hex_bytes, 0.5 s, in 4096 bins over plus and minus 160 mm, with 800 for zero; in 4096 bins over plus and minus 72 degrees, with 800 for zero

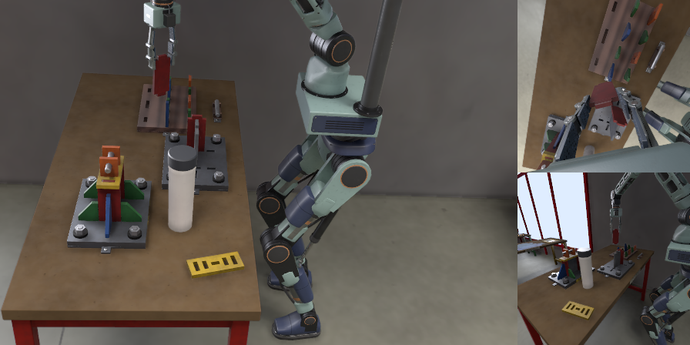R -224 821 1776, 0 100 0, 77 0 64, 56. Base. Camera 1839, 6 56 82, 99 -10 0

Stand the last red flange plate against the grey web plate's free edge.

26E6EC636802804AFEA9B800800800
